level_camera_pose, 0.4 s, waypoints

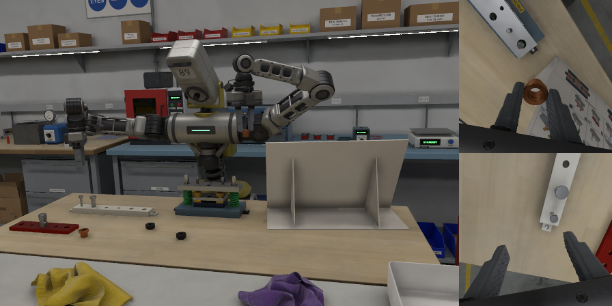R -559 294 1426, 0 100 0, 21 0 -98, 67. L 47 170 1315, 0 100 -1, 91 0 42, 28. Base. Camera 467, -1 19 98, 100 4 0
R360574607500600500521500402067 L512542579500600499591500542028 B500500500

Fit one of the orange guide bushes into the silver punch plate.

L500570581500600500590500543000
